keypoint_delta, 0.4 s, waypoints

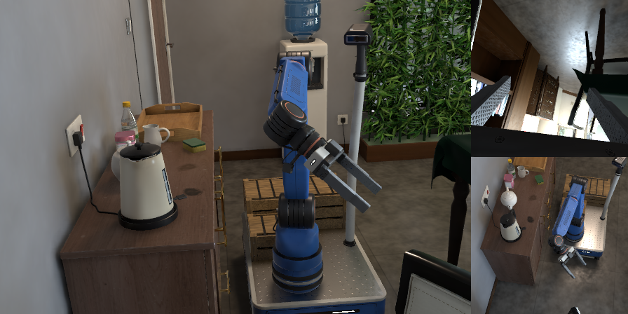R 295 520 1075, 70 59 -40, 45 8 89, 123. Camera 683, -2 35 94, 100 5 0

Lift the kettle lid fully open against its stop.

R437451563437462470446545412
